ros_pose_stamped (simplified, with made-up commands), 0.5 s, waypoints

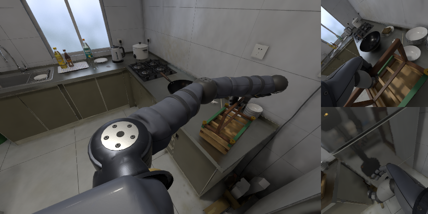R 429 -154 136, 37 77 -52, 81 -54 -21, 40, tips 15 20 124, 24 75 125, 6 74 125, -10 40 66, -22 39 59. L 697 401 277, 0 0 -100, -3 -100 0, 0, tips 15 -43 123, 18 -55 125, 4 -43 122, -12 -45 120, -29 -48 108. Base. Head 67 40. Camera 88 79 720, 30 70 -64, 92 -40 0
right_pose: {position: {x: 0.4289, y: -0.1536, z: 0.1362}, orientation: {x: -0.792, y: -0.367, z: -0.379, w: 0.308}}
right_gripper: {position: 0.0399}
right_thumb: {thumb_x: 0.0147, thumb_y: 0.0196, thumb_z: 0.1241}
right_index: {index_x: 0.0241, index_y: 0.0746, index_z: 0.1249}
right_middle: {middle_x: 0.0064, middle_y: 0.0744, middle_z: 0.1252}
right_ring: {ring_x: -0.0097, ring_y: 0.0403, ring_z: 0.0658}
right_little: {little_x: -0.0215, little_y: 0.0392, little_z: 0.0594}
left_pose: {position: {x: 0.6965, y: 0.4011, z: 0.2773}, orientation: {x: 1.000, y: -0.015, z: 0.001, w: 0.001}}
left_gripper: {position: 0.0000}
left_thumb: {thumb_x: 0.0147, thumb_y: -0.0431, thumb_z: 0.1233}
left_index: {index_x: 0.0183, index_y: -0.0545, index_z: 0.1246}
left_middle: {middle_x: 0.0043, middle_y: -0.0432, middle_z: 0.1216}
left_ring: {ring_x: -0.0120, ring_y: -0.0454, ring_z: 0.1197}
left_little: {little_x: -0.0289, little_y: -0.0479, little_z: 0.1085}
base: {forward: 0.0000, left: 0.0000, turn_left: 0.000}
head: {pan: 1.164, tilt: 0.696}

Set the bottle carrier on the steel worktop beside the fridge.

right_pose: {position: {x: 0.4263, y: -0.1532, z: 0.1363}, orientation: {x: -0.791, y: -0.367, z: -0.380, w: 0.308}}
right_gripper: {position: 0.0402}
right_thumb: {thumb_x: 0.0148, thumb_y: 0.0194, thumb_z: 0.1241}
right_middle: {middle_x: 0.0059, middle_y: 0.0748, middle_z: 0.1252}
right_ring: {ring_x: -0.0097, ring_y: 0.0403, ring_z: 0.0660}
right_little: {little_x: -0.0213, little_y: 0.0392, little_z: 0.0591}
left_pose: {position: {x: 0.6947, y: 0.4019, z: 0.2733}, orientation: {x: 1.000, y: -0.017, z: 0.005, w: -0.002}}
left_thumb: {thumb_x: 0.0108, thumb_y: -0.0707, thumb_z: 0.1094}
left_index: {index_x: 0.0195, index_y: -0.0384, index_z: 0.1177}
left_middle: {middle_x: 0.0054, middle_y: -0.0359, middle_z: 0.1171}
left_ring: {ring_x: -0.0113, ring_y: -0.0438, ring_z: 0.1187}
left_little: {little_x: -0.0292, little_y: -0.0456, little_z: 0.1075}
